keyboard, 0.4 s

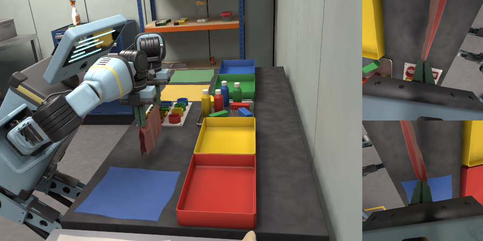R -169 469 1095, 1 100 0, 98 -1 -19, 3. L -131 470 1295, 1 100 1, -98 1 19, 3. Base. Camera 618, -3 39 92, 100 8 0

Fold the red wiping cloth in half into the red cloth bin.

R> z3 L> z3 B 7 -48 -0.1
